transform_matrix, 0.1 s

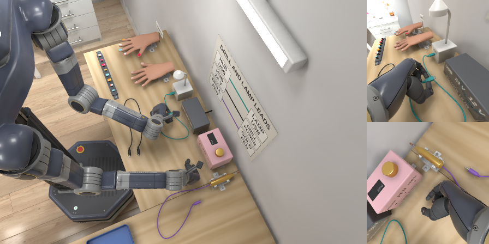R 565 -113 826, 4 79 -61, 60 -51 -62, 11, tips 15 28 124, 15 66 125, 7 43 74, -10 40 66, -21 39 59. L 484 123 838, 48 14 -87, 28 -96 0, 1, tips 18 -35 106, 18 -58 108, 7 -45 63, -10 -42 56, -22 -42 51. Base. Camera 426 -469 2069, 9 41 -91, 100 -7 6
right matrix: 0.801 0.597 0.044 0.565 0.336 -0.510 0.792 -0.113 0.495 -0.620 -0.609 0.826; gripper: 0.011; thumb: 0.015 0.028 0.124; index: 0.015 0.066 0.125; middle: 0.007 0.043 0.074; ring: -0.010 0.040 0.066; little: -0.021 0.039 0.059
left matrix: 0.834 0.280 0.475 0.484 0.245 -0.960 0.136 0.123 0.494 0.004 -0.869 0.838; gripper: 0.001; thumb: 0.018 -0.035 0.106; index: 0.018 -0.058 0.108; middle: 0.007 -0.045 0.063; ring: -0.010 -0.042 0.056; little: -0.022 -0.042 0.051
base: 0.000 0.000 0.000

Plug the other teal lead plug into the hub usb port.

right matrix: 0.800 0.597 0.056 0.565 0.328 -0.514 0.793 -0.114 0.502 -0.616 -0.607 0.825; gripper: 0.012; thumb: 0.015 0.027 0.124; index: 0.014 0.066 0.125; middle: 0.006 0.044 0.075; ring: -0.010 0.039 0.066
left matrix: 0.850 0.313 0.425 0.498 0.257 -0.949 0.184 0.132 0.460 -0.047 -0.886 0.830; gripper: 0.000; thumb: 0.020 -0.053 0.095; index: 0.022 -0.040 0.096; ring: -0.011 -0.042 0.056; little: -0.022 -0.042 0.050
